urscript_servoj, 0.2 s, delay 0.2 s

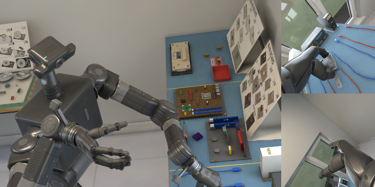R joints 94 61 -43 129 -140 90 -33, 457 -268 651, 87 49 1, 49 -87 -5, 96, tips 15 -12 123, 21 106 124, 4 106 125, -13 107 122, -28 104 102. L joints 51 17 -61 88 19 -82 59, 548 46 92, 0 0 -100, -100 -5 0, 53, tips 15 -12 125, 24 -79 125, 7 -79 125, -10 -43 56, -22 -41 51. Torso joints 353. Base. Camera 994 -981 1435, -44 68 -59, 89 43 -16
servoj([1.6351, 1.0715, -0.7511, 2.2551, -2.4457, 1.5662, -0.5695]) # right
rq_move(0) # right
set_thumb([0.015, -0.012, 0.123]) # right
set_index([0.021, 0.106, 0.124]) # right
set_middle([0.004, 0.106, 0.125]) # right
set_ring([-0.013, 0.107, 0.122]) # right
set_little([-0.028, 0.104, 0.102]) # right
servoj([0.8930, 0.2895, -1.0564, 1.5321, 0.3342, -1.4299, 1.0288]) # left
rq_move(115) # left
set_thumb([0.015, -0.012, 0.125]) # left
set_index([0.024, -0.079, 0.125]) # left
set_middle([0.007, -0.079, 0.125]) # left
set_ring([-0.010, -0.043, 0.056]) # left
set_little([-0.022, -0.041, 0.051]) # left
set_torso([0.353])
set_base([0.000, 0.000, 0.0000])

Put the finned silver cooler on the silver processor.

servoj([1.6322, 1.0745, -0.7508, 2.2552, -2.4463, 1.5634, -0.5688]) # right
servoj([0.8391, 0.5679, -1.0050, 1.7611, 0.5661, -1.2715, 0.7361]) # left
rq_move(154) # left
set_thumb([0.016, -0.033, 0.122]) # left
set_index([0.023, -0.068, 0.124]) # left
set_middle([0.006, -0.069, 0.123]) # left
set_little([-0.021, -0.041, 0.052]) # left
